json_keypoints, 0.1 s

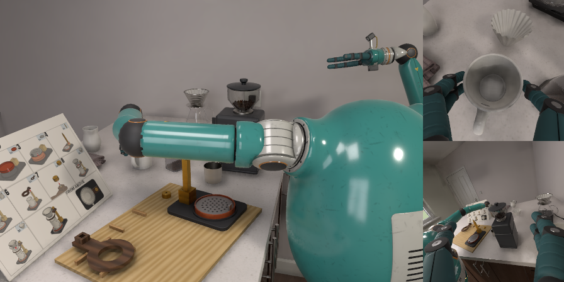R 400 -195 392, 26 96 -7, 92 -27 -30, 126, tips 0 -75 146, 12 74 147, -12 74 147. L 613 482 68, 61 -15 -77, -25 -97 -1, 92, tips 0 55 145, 12 -54 146, -12 -54 147. Base. Camera -678 617 579, 89 -29 -35, -31 -95 -1
{"right": {"points": [368.6, -310.8, 399.9, 332.6, -175.7, 413.5, 466.7, -214.7, 370.3], "thumb": [0.0, -74.9, 145.6], "index": [11.5, 73.6, 146.7], "middle": [-11.5, 73.6, 146.7]}, "left": {"points": [538.8, 500.3, 161.2, 598.5, 427.9, 67.8, 626.7, 536.1, 68.9], "thumb": [0.0, 55.0, 145.4], "index": [11.5, -53.9, 146.4], "middle": [-11.5, -54.0, 146.5]}, "base": [0.0, 0.0, 0.000]}

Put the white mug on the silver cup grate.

{"right": {"points": [368.7, -310.9, 399.7, 332.7, -175.8, 413.3, 466.7, -214.7, 370.1]}, "left": {"points": [538.7, 500.0, 160.8, 599.0, 430.0, 67.4, 625.9, 533.3, 68.5], "thumb": [0.0, 50.0, 145.4], "index": [11.5, -48.9, 146.4], "middle": [-11.5, -49.0, 146.5]}, "base": [0.1, -0.1, 0.000]}
